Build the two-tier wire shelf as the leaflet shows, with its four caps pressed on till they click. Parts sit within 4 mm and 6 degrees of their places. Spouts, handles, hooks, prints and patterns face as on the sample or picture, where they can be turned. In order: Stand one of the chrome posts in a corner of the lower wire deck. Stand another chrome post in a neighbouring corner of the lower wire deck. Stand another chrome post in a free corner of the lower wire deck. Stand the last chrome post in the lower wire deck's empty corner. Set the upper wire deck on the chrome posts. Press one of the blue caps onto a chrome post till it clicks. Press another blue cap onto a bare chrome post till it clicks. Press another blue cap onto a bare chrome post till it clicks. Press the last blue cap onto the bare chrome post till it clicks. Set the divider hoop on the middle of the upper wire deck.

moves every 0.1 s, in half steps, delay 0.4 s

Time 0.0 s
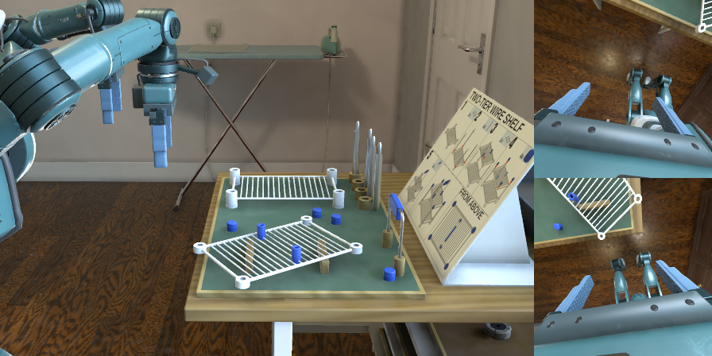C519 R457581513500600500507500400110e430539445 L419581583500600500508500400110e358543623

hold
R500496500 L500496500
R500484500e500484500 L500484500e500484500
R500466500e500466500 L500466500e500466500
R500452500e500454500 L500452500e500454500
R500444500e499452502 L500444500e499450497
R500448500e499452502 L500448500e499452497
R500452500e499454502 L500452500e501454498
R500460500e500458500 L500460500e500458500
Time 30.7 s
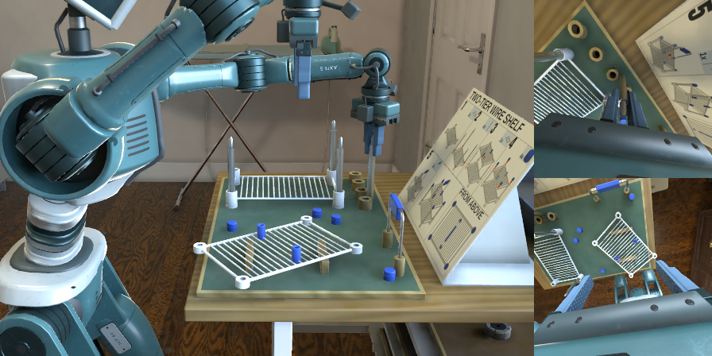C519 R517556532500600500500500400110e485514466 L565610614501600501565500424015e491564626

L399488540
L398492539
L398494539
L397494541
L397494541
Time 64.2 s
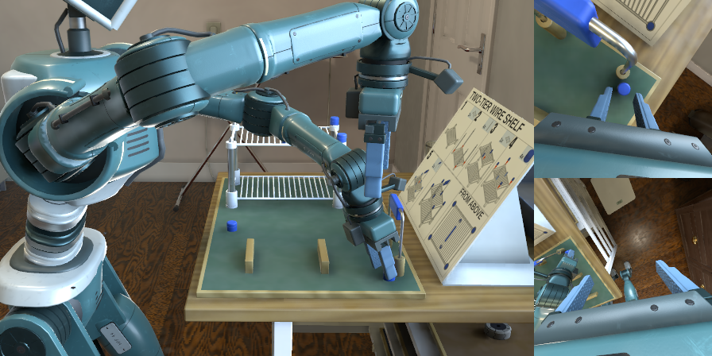C519 R538572452500600500474500403110e473532418 L557639514533594512534500406038e500575571

hold
hold
hold
hold
hold
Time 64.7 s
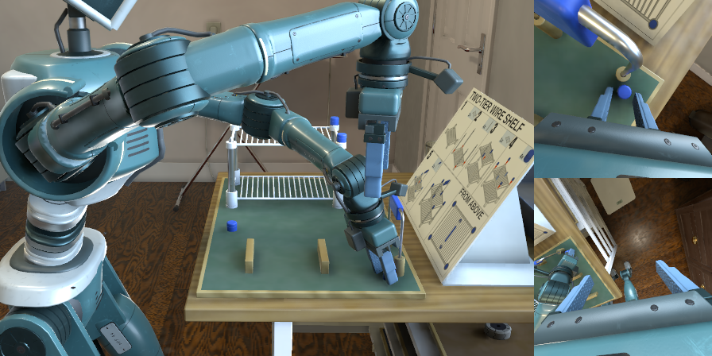C519 R538572452500600500474500403110e473532418 L557640514533594512534500406032e500576570

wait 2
L489478503
L478460510
L467452525500498500500
L461458538501494503500
L461468542501484503500
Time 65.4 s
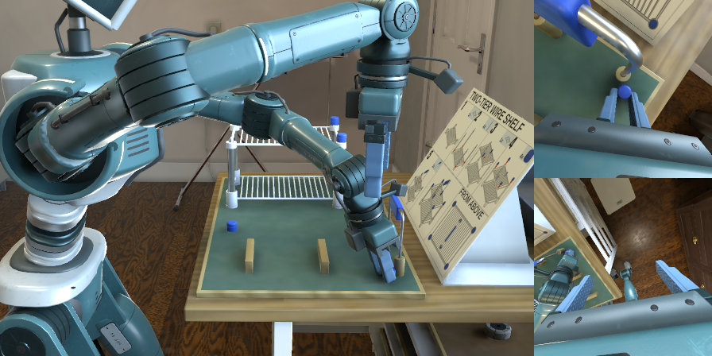C519 R538572452500600500474500403110e473532418 L557640514533594512534500406021e500576570

L464474541500472500500
L458474554500464500500
L447468567500462500500
L439462579499464502500
L434460584501464503500
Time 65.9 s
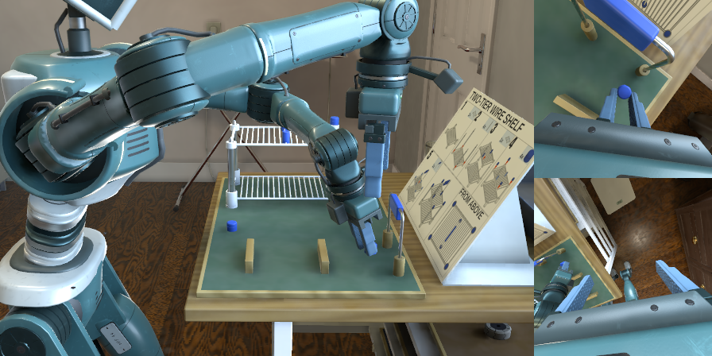C519 R538572452500600500474500403110e473532418 L548630522532594515541500409021e502571582

L433460586501462503500e489466576
L432460583502462501500e483442574
L431458585502462501500e477424572
L431458585501462503500e470422570
L431460585499462502500e462438574
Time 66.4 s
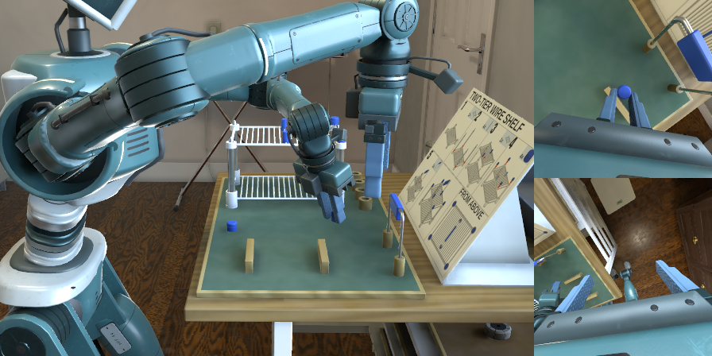C519 R538572452500600500474500403110e473532418 L533621540526594524569499427021e501567598

L431460585499462502500e454444572
L431458585501462503500e449446570
L429458585501462503500e444462570
L430460583499464502500e435466572
L432460583499464502500e427466571
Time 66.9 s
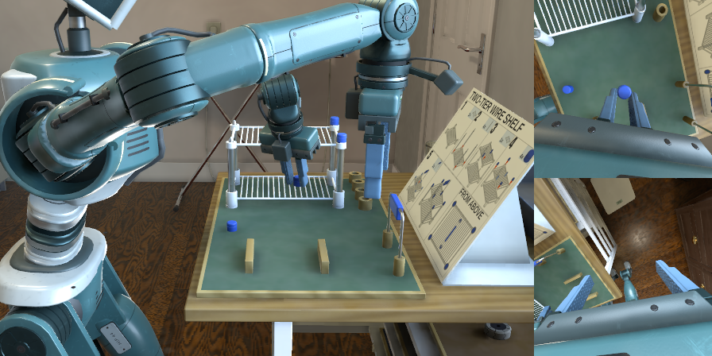C519 R538572452500600500474500403110e473532418 L516610562517594531589499454021e494551617

L432460581499462502500e421474570
L435462578501462503500e417476564
L445468567501464503500e427486551
L457476551500466500500e442500538
L463484543500472500500
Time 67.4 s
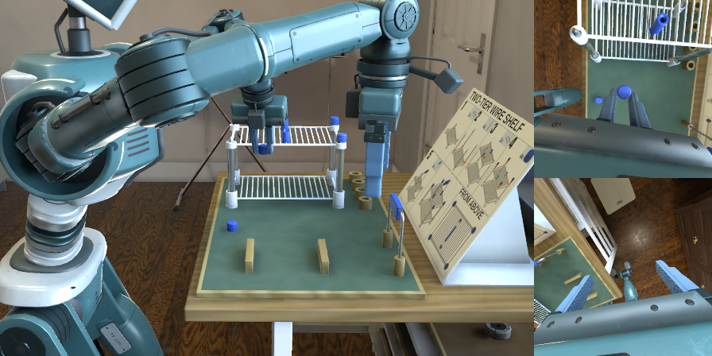C519 R538572452500600500474500403110e473532418 L498599584505594534599500486021e478540636

L466490542501480503500
L469504538501488503500
L473518531
L486516519
L496506507
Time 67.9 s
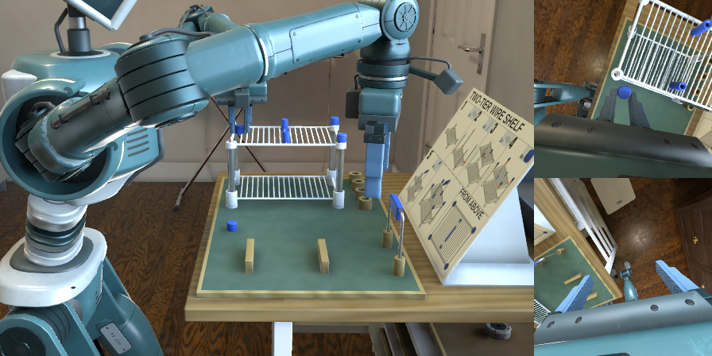C519 R538572452500600500474500403110e473532418 L485592599495594534599500515021e461538649

hold
L500500500
L500502500
L500508500
L503514499
L503518499501502498500
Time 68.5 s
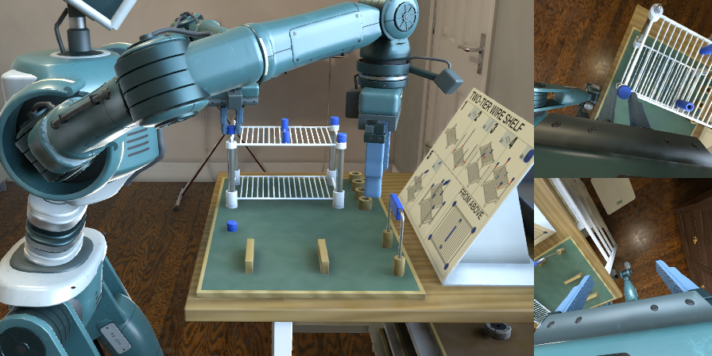C519 R538572452500600500474500403110e473532418 L481595605493594534598501518021e454543655

L502520501
L500520500498500499500
L500520500
L500520500
L500526500
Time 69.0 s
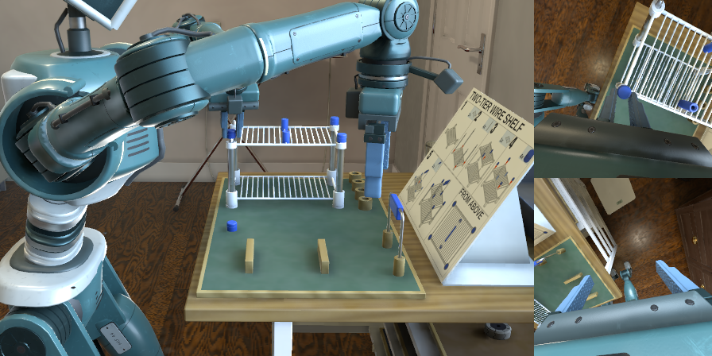C519 R538572452500600500474500403110e473532418 L481598605494594534598500517021e454544655

L499526502
L499526502
hold
hold
L499512504
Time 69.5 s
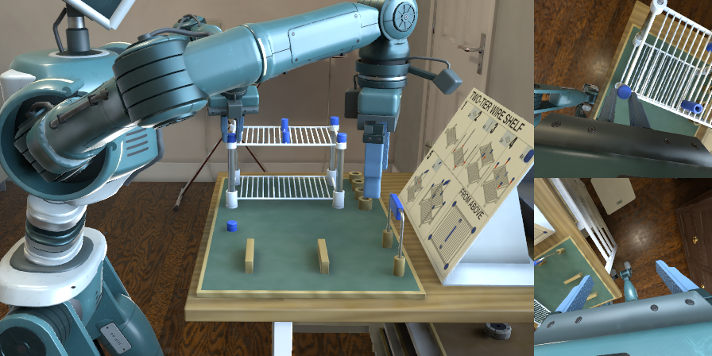C519 R538572451500600501474500403110e473532418 L481600604494593535598499518021e455545655

L499500504496500501500
L499498502
L500498500
hold
hold
hold
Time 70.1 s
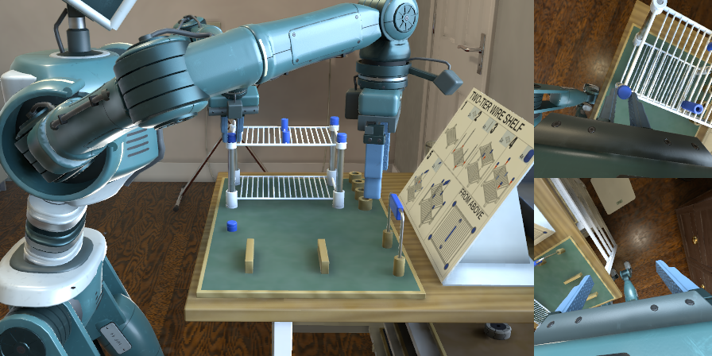C519 R538572452500600500474500403110e473532418 L481600605494594535598500517021e455546655

L500500500500500500517
hold
hold
hold
L501498498
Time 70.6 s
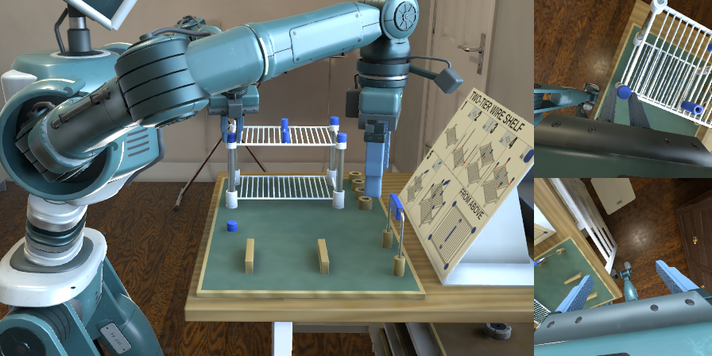C519 R538572452500600500474500403110e473532418 L481600605494594534598500517023e454546655

L501482490
L502468480e514474488
L503484463496504501500e522472482
L503514451489510501500e529482480
L503542442483516501500
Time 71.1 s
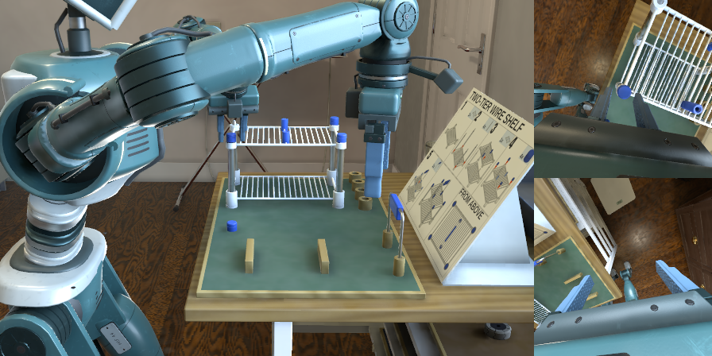C519 R538572452500600500474500403110e473532418 L481599604494594534598500518038e454546655

L503558438477522499500
L502572434475524499500
L503578430475524499500
L502576434475524500500
L502568442475524500500e526532491
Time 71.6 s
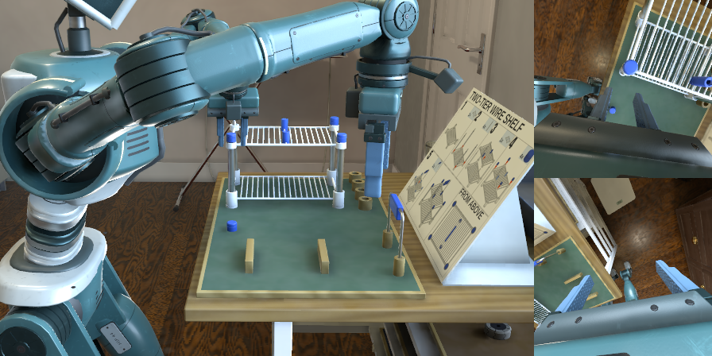C519 R538572452500600500474500403110e473531418 L482601593496596526600501509038e461541650

L500564452479520500500e522526490
L500562460485512500500
L501558471492506500500
L502550482
L500530492
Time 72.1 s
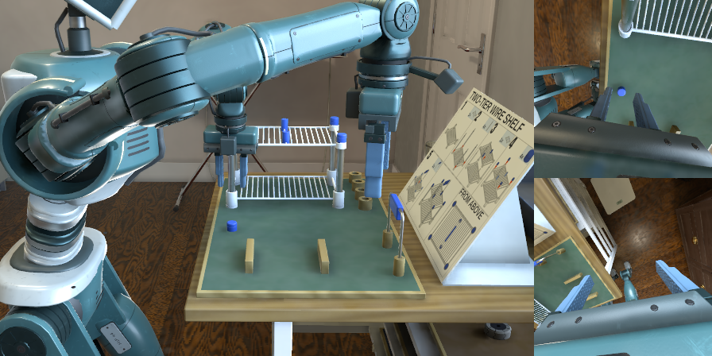C519 R538572452500600500474500403110e473531418 L482620576500600505599501487038e470548646

hold
L500500500
hold
L500502500
L500518500
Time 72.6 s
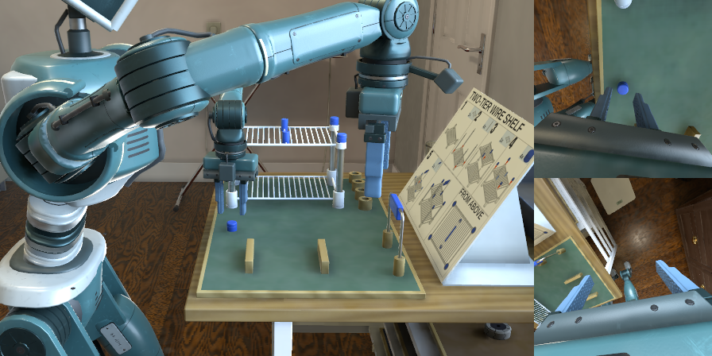C519 R538572452500600500474500403110e473532419 L482632571500600500599500483038e477555642

L501536498
L501544498
L500540500
L500524500
hold
L500500500
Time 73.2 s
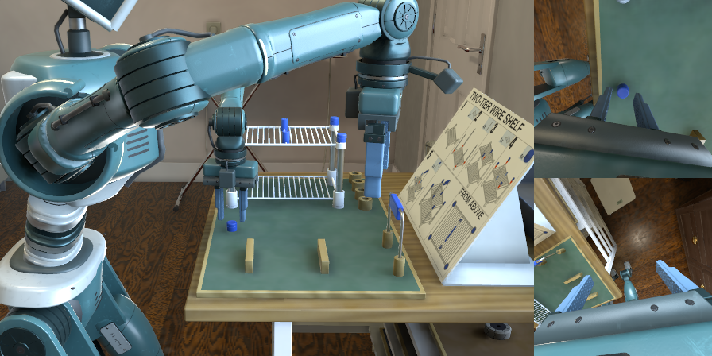C519 R538572452500600500474500403110e473532419 L482637571500600500599500483038e478557642

L500500500500500500462
hold
hold
hold
hold
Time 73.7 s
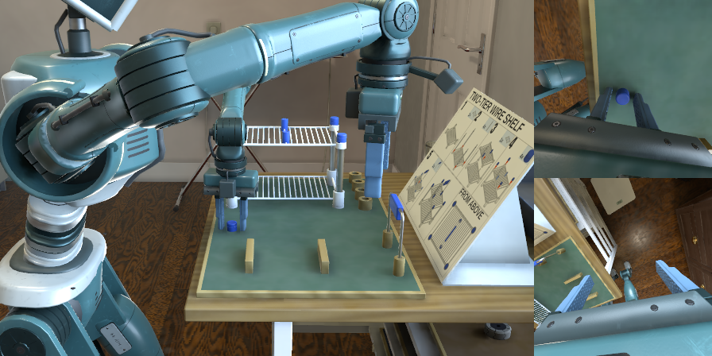C519 R538572452500600500474500403110e473532419 L482641571500600500599500483038e479560641

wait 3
L500474500
L500446500e490466505
L500414500e482448509
L500396500e478444510
L499386502e472440510
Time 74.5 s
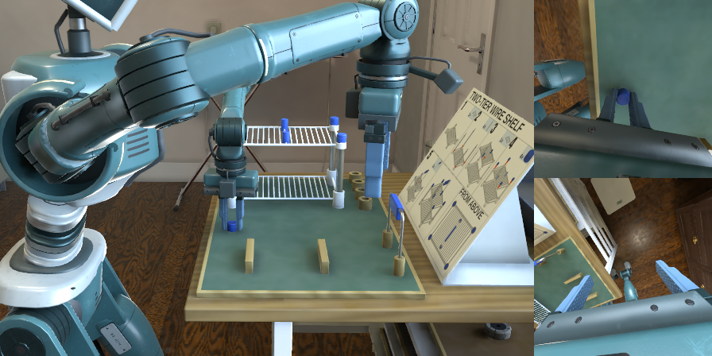C519 R538572452500600500474500403110e473532419 L482641571500600500599500483021e479560641

L499386504
L498386514
L499392531
L500412561
L500434588
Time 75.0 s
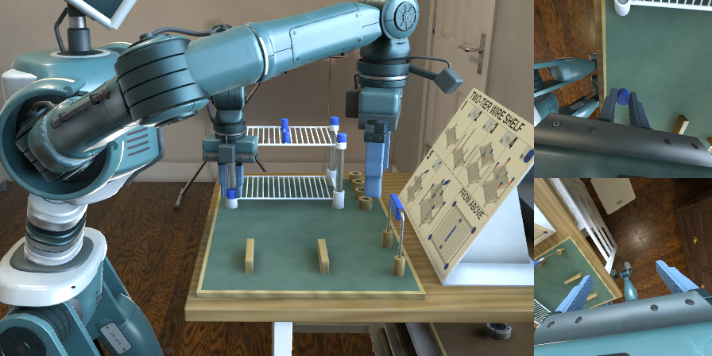C519 R538572452500600500474500403110e473531418 L482619571501600500599499483021e474548644

L498460606
L497478615
L499486617
L500488620
L498488619
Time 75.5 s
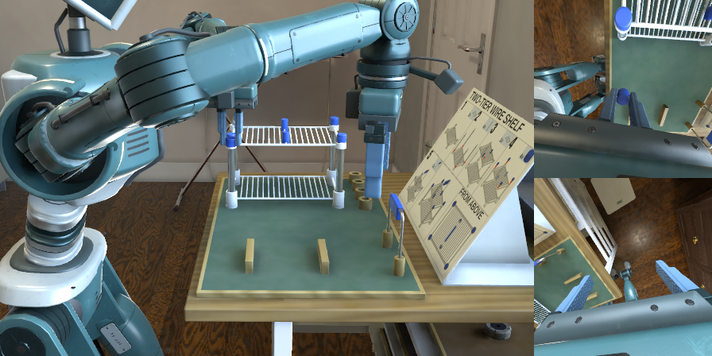C519 R538572452500600500474500403110e473532418 L482594582501600500599499483021e457544653

L497490616
L498492598
L500494580
L500496567
L501500571e466510500
